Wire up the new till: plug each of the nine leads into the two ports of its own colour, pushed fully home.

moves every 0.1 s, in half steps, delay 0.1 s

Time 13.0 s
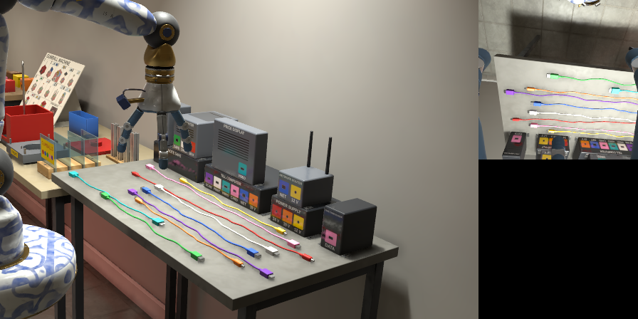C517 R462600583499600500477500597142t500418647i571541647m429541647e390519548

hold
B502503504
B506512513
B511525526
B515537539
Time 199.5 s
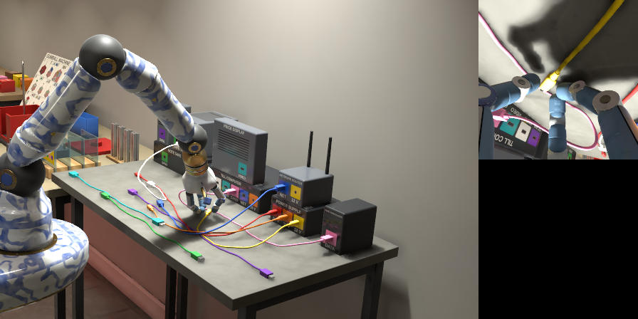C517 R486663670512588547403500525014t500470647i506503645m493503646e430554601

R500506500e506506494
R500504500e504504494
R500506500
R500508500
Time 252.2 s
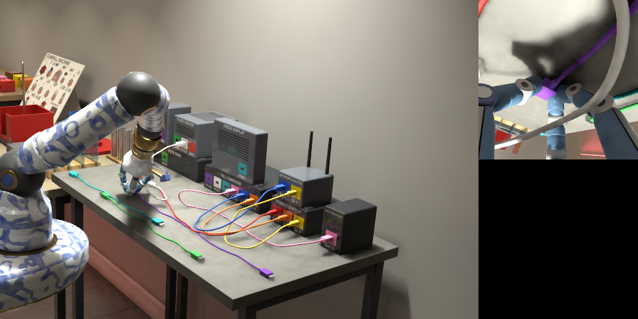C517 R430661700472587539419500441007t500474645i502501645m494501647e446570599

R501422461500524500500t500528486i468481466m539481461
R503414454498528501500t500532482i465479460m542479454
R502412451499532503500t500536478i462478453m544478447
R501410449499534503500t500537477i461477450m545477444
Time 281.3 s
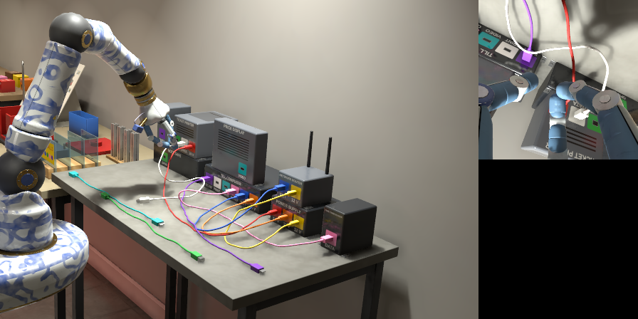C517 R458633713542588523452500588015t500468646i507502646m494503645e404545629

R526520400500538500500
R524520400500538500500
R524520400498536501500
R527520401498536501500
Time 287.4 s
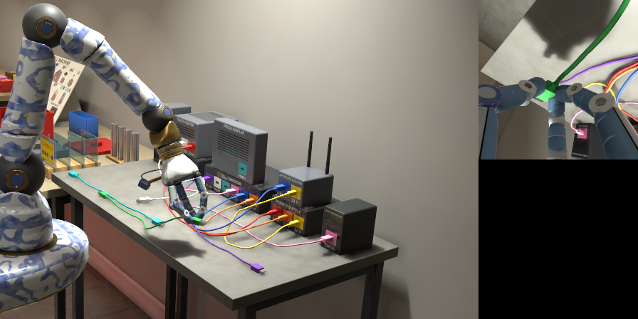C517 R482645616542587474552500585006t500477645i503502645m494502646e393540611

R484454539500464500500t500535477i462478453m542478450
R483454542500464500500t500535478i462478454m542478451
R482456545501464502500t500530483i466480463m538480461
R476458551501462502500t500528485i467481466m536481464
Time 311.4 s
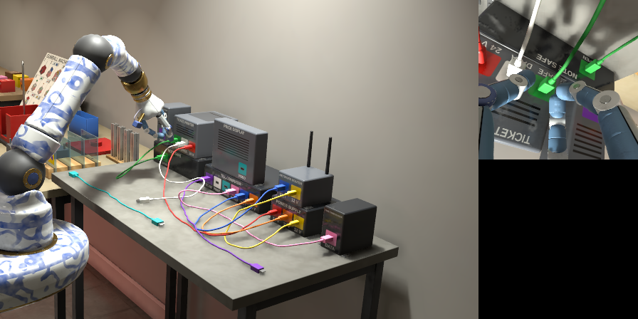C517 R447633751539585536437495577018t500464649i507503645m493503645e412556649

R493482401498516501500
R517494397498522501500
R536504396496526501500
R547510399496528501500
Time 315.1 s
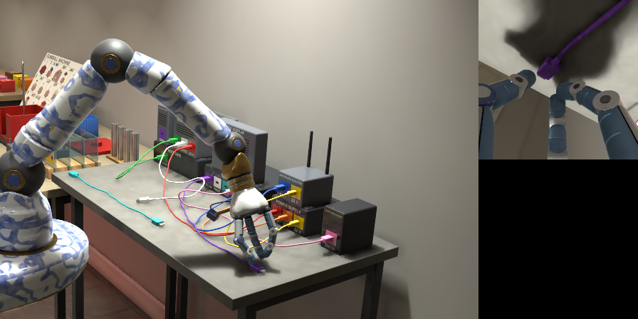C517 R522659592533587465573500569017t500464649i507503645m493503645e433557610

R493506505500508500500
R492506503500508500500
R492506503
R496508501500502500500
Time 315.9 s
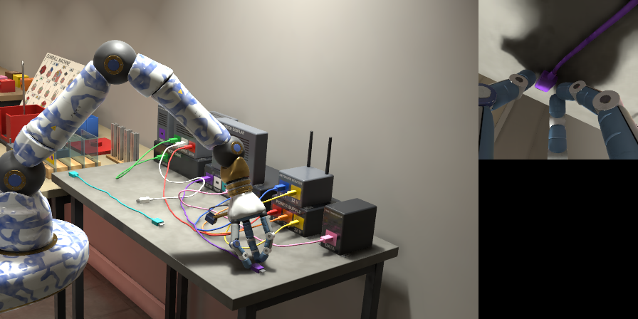C517 R520663593531587463577500564017t500464649i507503645m493503645e435558612

R500506500
R500506500
R501506502
R501506502
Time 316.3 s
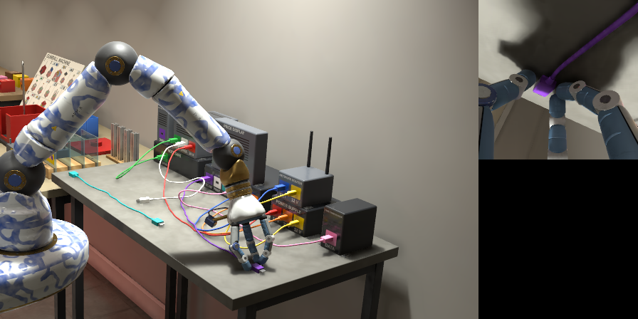C517 R520664592531587463577500564018t500464649i507503645m493503645e435559613

R500500500
hold
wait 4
R500502500t500513497i498500501m502500501
R502504499
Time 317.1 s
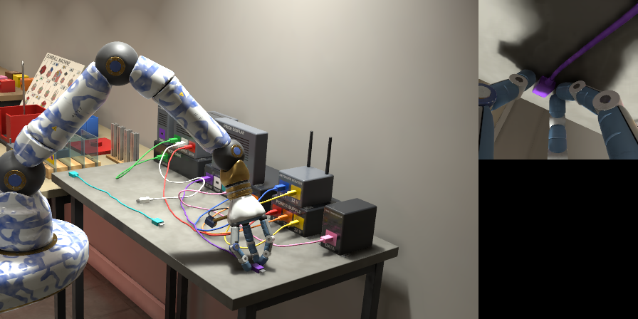C517 R520664593531587463577500564017t500464649i507503645m493503645e435559613

R502504499t500512498i497499501m503499501
R501504497t500510496i492496495m509496494
Rt500525488i474485478m527485477
Rt500538476i462478456m540478455
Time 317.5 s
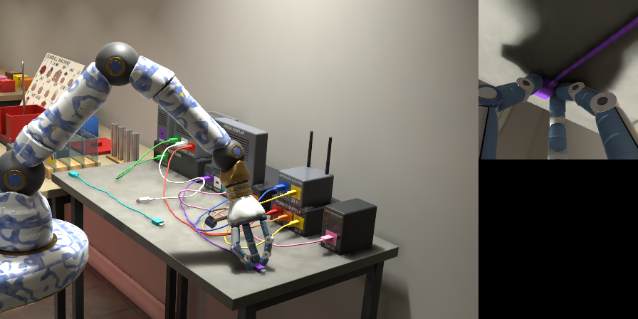C517 R520665592531587463577500564011t500474647i505503646m493503647e436559613

R502504499t500541472i460476448m542477448
R503500501i460477450
R501484502m541477449
R496464506500496500500t500537476i462477454m540477453
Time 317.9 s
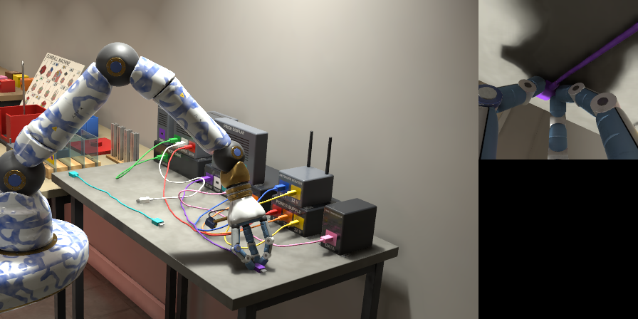C517 R520665592531587463577500564008t500477646i504504645m494503646e435558612

R483444517500490500500t500532481i466479463m536479462
R473432531500484500500t500523488i470482470m534480467
R462424543500478500500t500520489m535478464
R458420549500474500500t500511494i497500501m514483481
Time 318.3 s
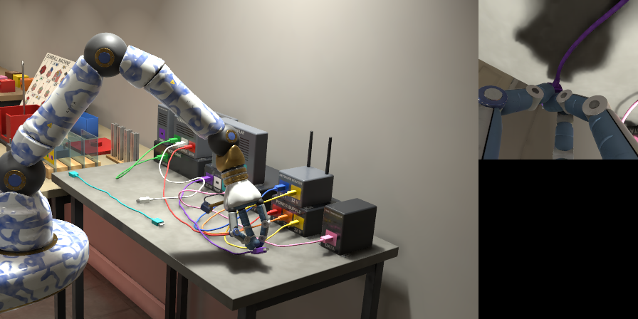C517 R516652597535587466570500571017t500496637i477484618m518498631e423550611

R455418552498472501500t500509495i505506514m506489493
R455420552499472503500t500484511i529521533m476507520
R455420554501472502500t500488511i528521529
R455420552501472502500t500495509
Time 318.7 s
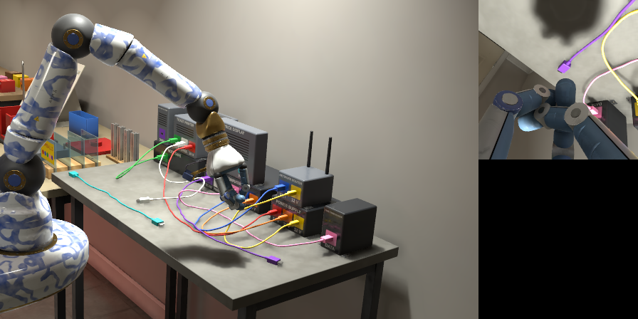C517 R507634609541587474554500584013t500494641i483485629m514500637e406543611

R453420553498470501500t500472508m490499504
R454420556500470500500t500436500
R454424561501472502500
R452430563501472502500
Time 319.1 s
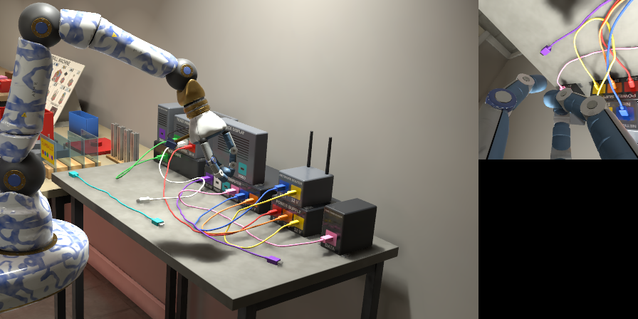C517 R497616622546587483534500594027t500449652i498495643m496508648e390539610

R449440571501472502500t500488496
R446448576501474502500t500501499
R446460581501474502500t500508500i502505502
R445468585500476500500t500513500
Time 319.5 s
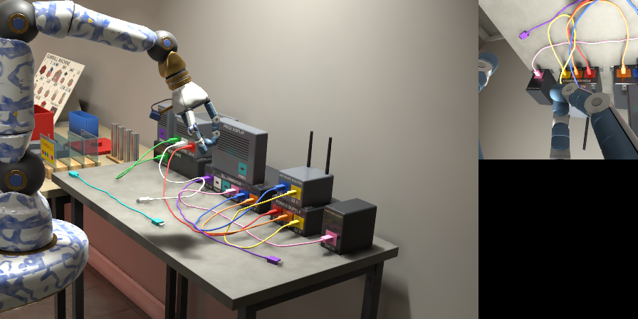C517 R486604638549587493514500599041t500427647i503498645m494506648e379539610

R446470587500476500500t500514500
R446472587501476502500t500512500
R446474587501476502500t500509500
R444474588501476502500t500507500
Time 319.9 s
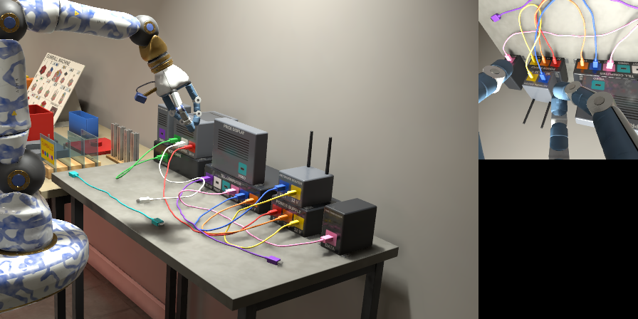C517 R473597657549587502496500600031t500443647i505500647m493505648e375539609

R446474587500476500500t500505500
R446474587500476500500t500505500
R446476587501476502500t500505500
R446478587501476502500t500505500
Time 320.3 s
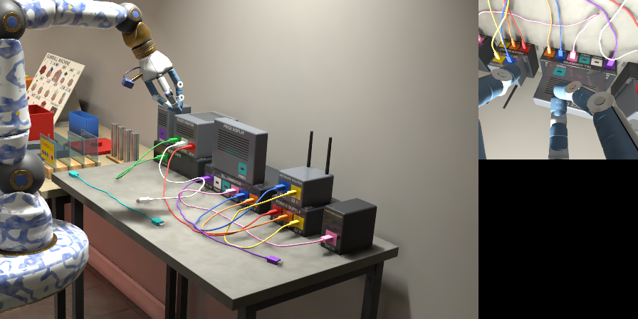C517 R461592676548587510478501598027t500450647i506500647m493505648e376539610

R446486589502478499500t500505500
R447496591502480499500t500505500
R449506590500482500500t500505500
R452516591501482502500t500505500
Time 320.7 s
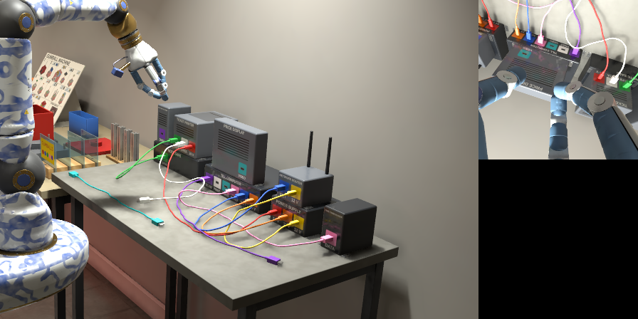C517 R449589696546587517463501593023t500456647i506500647m493505648e382539614

R452526591503484501500t500505500
R453534589502486499500t500505500
R453534589502488499500t500505500
R453536589503488501500t500506500e552518556
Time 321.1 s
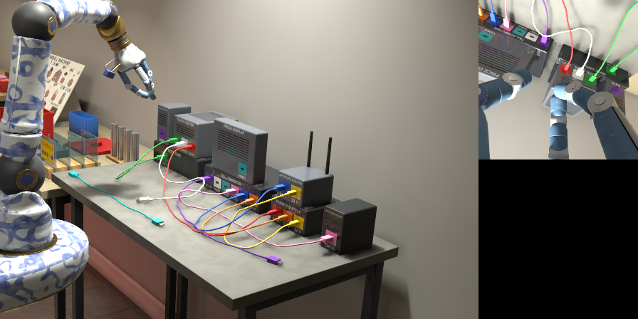C517 R438596716543587522453501588019t500462647i506500647m493505648e393541624

R455536588503488501500t500506500
R455534588502488499500t500506500
R453536589502486499500t500506500
R457538587503486501500t500506500
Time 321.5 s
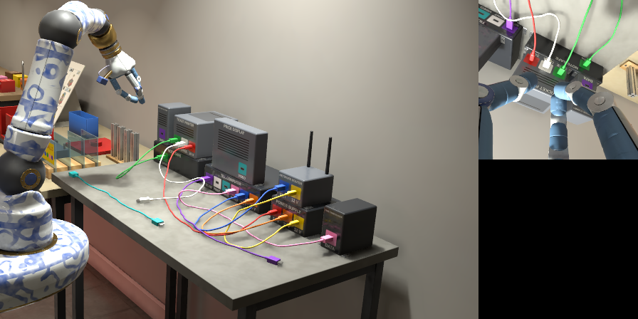C517 R427604736541588526446501584014t500469647i506500647m493505648e402548639

R468546583503488501500t500506500
R481560579503492501500t500506500
R501574568504494501500t500506500
R516582558504494501500t500506500
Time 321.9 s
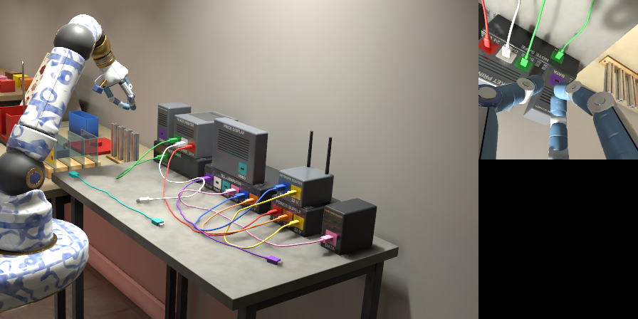C517 R421616754538588529440500580009t500476647i506500647m493505648e405557655

R524588551505496502500t500506500
R526588548505496502500t500506500
R532570544t500506500
R541546539503498501500t500506500
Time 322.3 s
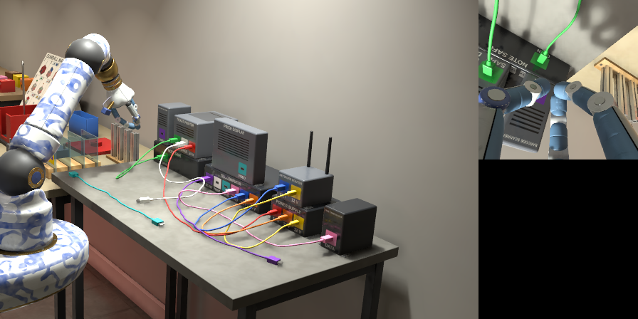C517 R425635765536588532438497578004t500483647i506500647m493505648e409567665

R540524530t500506500
R534508524t500506500
R519500512t500506499
Rt500507499
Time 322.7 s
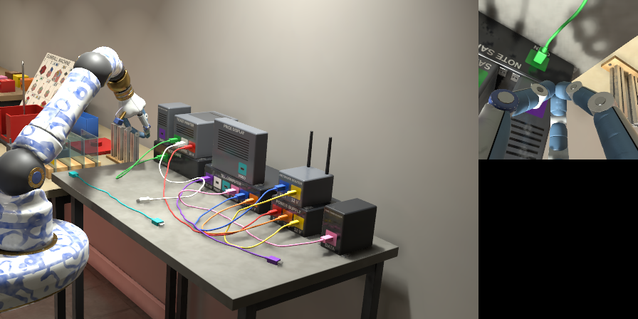C517 R433640771536588533437497578001t500489648i506502647m493504648e411573669

Rt500505498i493497497m508495496
R502498499
Rt500492499i498499496m503498496
Rt500484498
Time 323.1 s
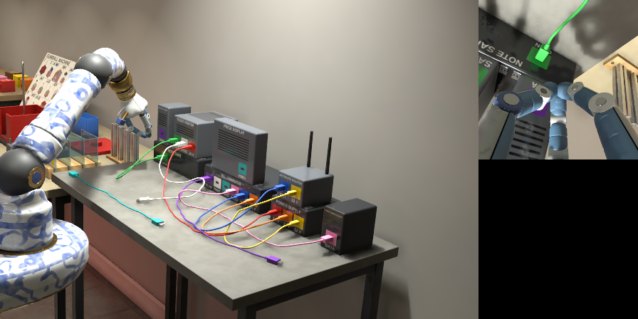C517 R433640771536587533437496578000t500491648i506502648m494503648e411573669

Rt500482499
Rt500479500
hold
hold
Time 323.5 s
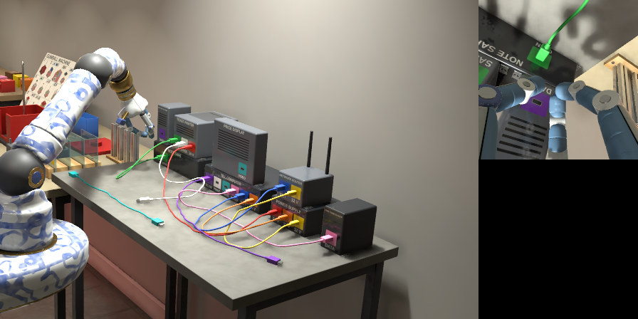C517 R433640771536587533437496578014t500469647i507502645m494503646e411573669

hold
hold
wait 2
R507494485500504500500
R515488465500508500500e510478475
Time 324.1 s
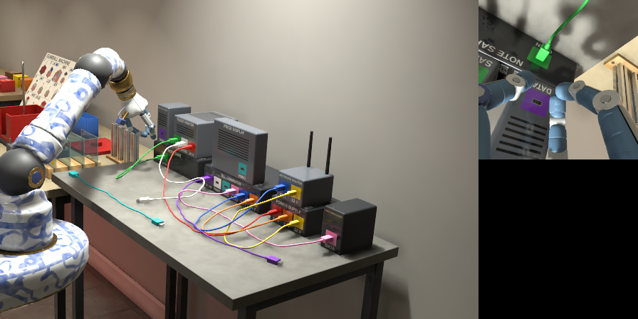C517 R434640771536587533437496578017t500464647i507502645m494503646e411572668

R525482445500514500500e514466461
R533480431500518500500
R539478418498520501500
R544480408498524501500
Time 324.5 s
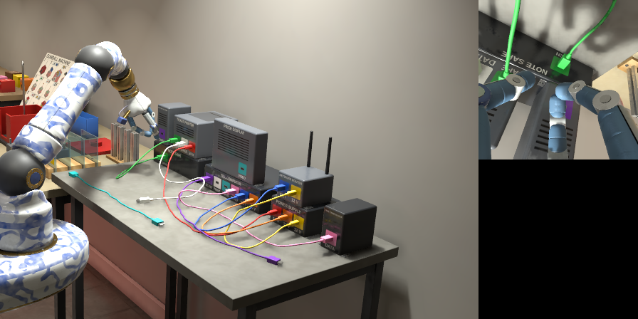C517 R440636758540587529446496584017t500464647i507502645m494503646e413563657

R545486404498524501500
R545494404497524499500
R546502403497526499500
R547508405498526501500
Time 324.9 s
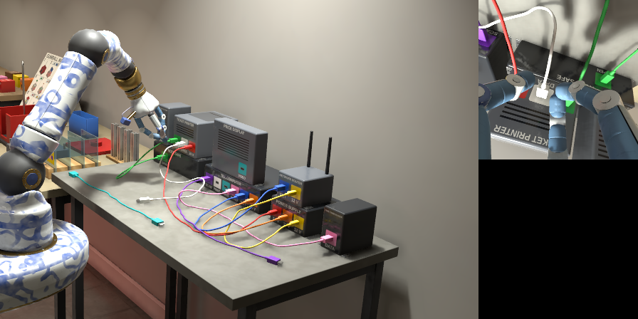C517 R450633737545587521463496593017t500464647i507502645m494503646e411553644

R547512405498524501500
R547516405496524501500
R545516406496524501500
R545516406498524501500e495484462
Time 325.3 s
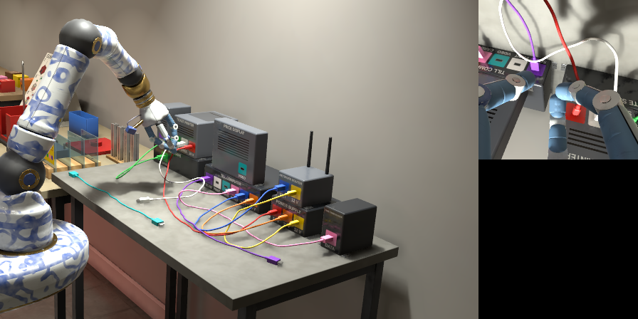C517 R460636716547587512480497598017t500464647i507502645m494503646e409548635

R545516406498524501500e496486463
R547516405498524501500e493488468
R547514405498524501500e492490471
R545514406498524501500e495492474
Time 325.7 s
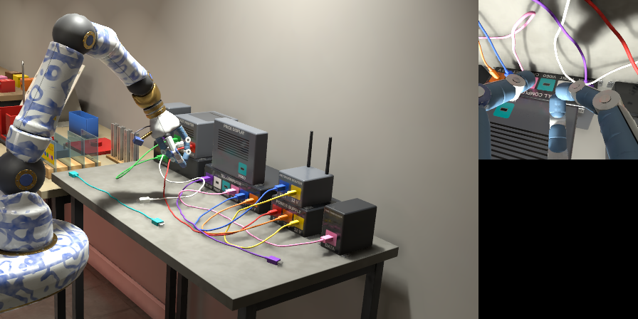C517 R470639695548587503498497600017t500464647i507502645m494503646e407545627

R545516406498524501500
R546516407500524500500
R547516405498524501500
R547516405498524501500
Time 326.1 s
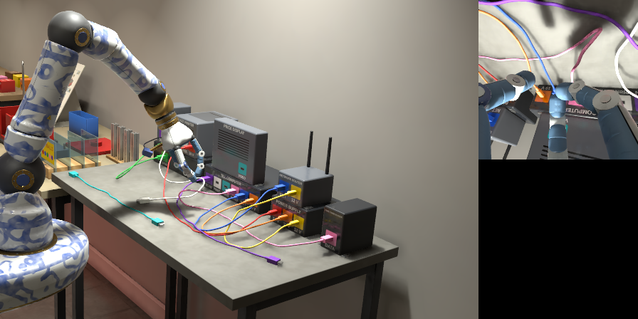C517 R481643674548588494516498599017t500464647i507502645m494503646e407544622

R545514406497524499500
R545514406497524499500
R548514407500524500500
R548516407500524500500
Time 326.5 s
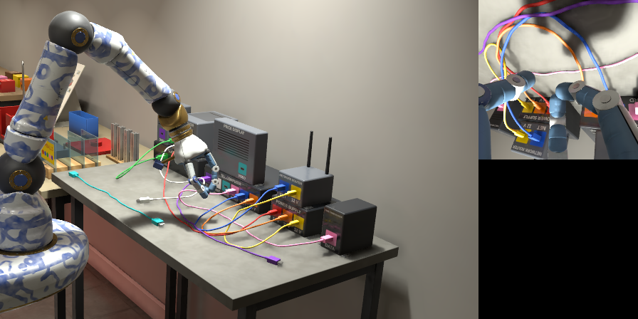C517 R491646653546588485533499594017t500464647i507502645m494503646e410545619

R545516406498524501500
R547514405498524501500
R547514405499524498500
R548514407499524498500
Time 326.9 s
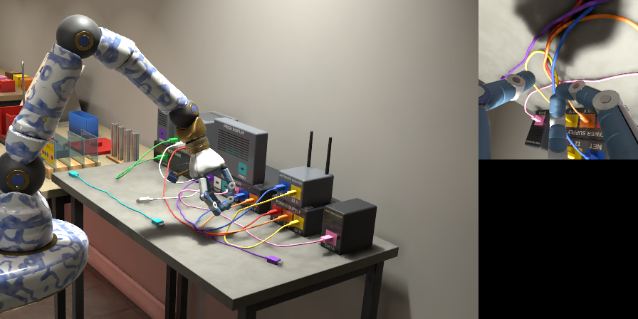C517 R501650632542588477550499587017t500464647i507502645m494503646e416547616

R546512407500524500500e539516478
R547512405498524501500e539518473
R547512405498524501500
R546512407500524500500
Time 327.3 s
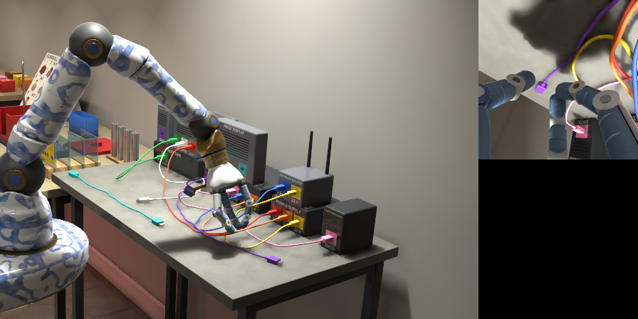C517 R511653610536588469565500576017t500464647i507502645m494503646e425551611

R541512418499520498500
R534516433499516498500
R521522459497510499500
R510526480499506498500
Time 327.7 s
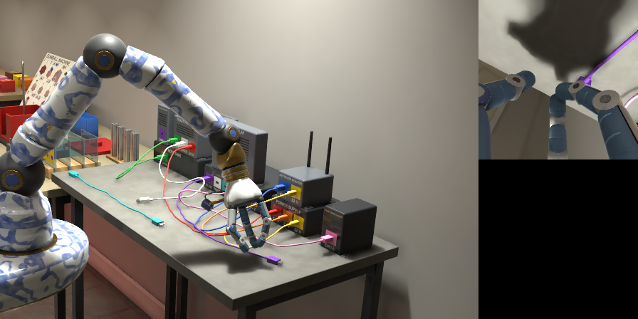C517 R519657594532588464575500566017t500464647i507502645m494503646e432556607

R504516494
R499506498500500500500
hold
hold
